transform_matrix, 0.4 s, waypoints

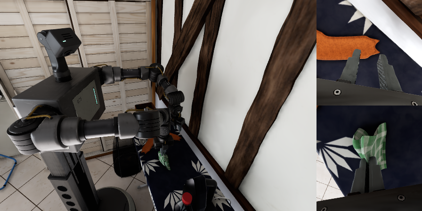R 501 38 1005, 0 0 -100, 95 32 0, 3. L 600 260 1020, 16 19 -97, 77 -63 0, 30. Base. Camera 504 -624 1760, -5 85 -53, 100 6 1
right matrix: -0.317 0.948 0.003 0.501 0.949 0.317 0.000 0.038 -0.001 0.003 -1.000 1.005; gripper: 0.003
left matrix: 0.614 0.773 0.160 0.600 0.750 -0.635 0.187 0.260 0.246 0.004 -0.969 1.020; gripper: 0.030
base: 0.000 0.000 0.000

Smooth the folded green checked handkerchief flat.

right matrix: -0.317 0.945 0.084 0.584 0.948 0.314 0.051 0.056 0.022 0.095 -0.995 1.043; gripper: 0.001
left matrix: 0.614 0.773 0.159 0.600 0.750 -0.635 0.187 0.260 0.246 0.004 -0.969 1.020
